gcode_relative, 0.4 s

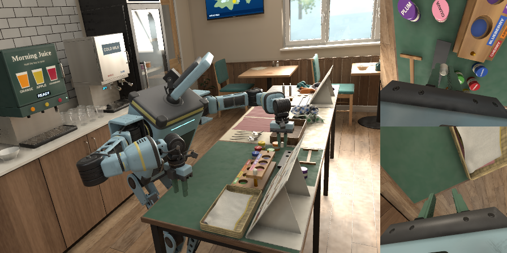R 400 -286 134, -1 -1 -100, 100 1 -1, 41. L 527 343 118, 0 0 -100, -97 -25 0, 19. Base. Camera 1185 -989 769, -66 67 -33, 74 66 -12

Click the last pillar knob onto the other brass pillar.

T2 G91 G1 X-37.2 Y-44.2 Z24.0 A0.0 B0.0 C0.0 S0.4
